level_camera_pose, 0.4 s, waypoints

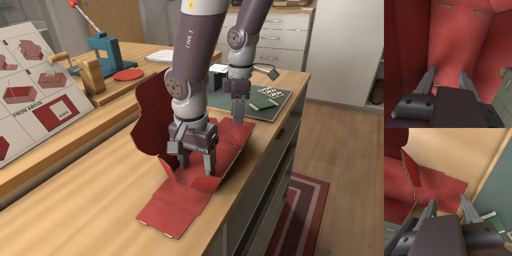R 104 374 639, -6 100 -7, 7 8 99, 59. L -16 392 447, 3 100 6, 85 1 -52, 59. Base. Camera 407, -4 53 84, 100 7 0
R526593410494600493507508599059 L496598362503600506585501448059 B500500500

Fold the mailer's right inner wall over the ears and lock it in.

R528596413495600494552507585060 L497600361503600507586501448060
